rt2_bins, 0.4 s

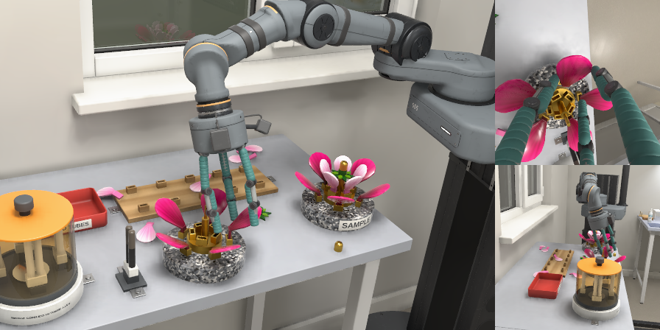R 645 202 96, -15 34 -93, -73 60 33, 63. Base. Camera 950 1155 746, -28 -84 -47, -96 28 7

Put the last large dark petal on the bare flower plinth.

0 128 128 126 128 128 128 155 128 128 128
